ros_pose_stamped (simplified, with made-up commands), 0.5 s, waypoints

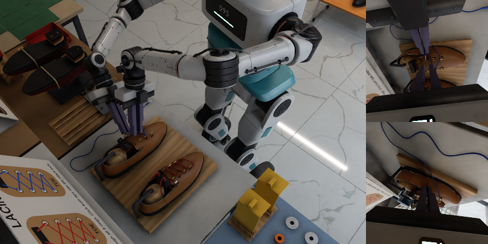R 576 0 91, 9 78 -62, -92 -18 -36, 4. L 551 50 130, 30 29 -91, -92 -18 -36, 15. Base. Camera 738 679 1071, -29 -49 -82, -82 57 -4
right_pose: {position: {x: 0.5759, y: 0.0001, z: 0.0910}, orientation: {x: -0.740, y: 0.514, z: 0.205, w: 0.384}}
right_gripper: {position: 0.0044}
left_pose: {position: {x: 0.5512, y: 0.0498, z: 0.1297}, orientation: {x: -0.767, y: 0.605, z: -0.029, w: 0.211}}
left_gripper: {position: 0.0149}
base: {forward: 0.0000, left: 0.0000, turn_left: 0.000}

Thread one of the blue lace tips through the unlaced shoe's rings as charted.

right_pose: {position: {x: 0.5748, y: 0.0037, z: 0.0935}, orientation: {x: -0.740, y: 0.514, z: 0.204, w: 0.383}}
right_gripper: {position: 0.0004}
left_pose: {position: {x: 0.5528, y: 0.0496, z: 0.1271}, orientation: {x: -0.767, y: 0.605, z: -0.031, w: 0.210}}
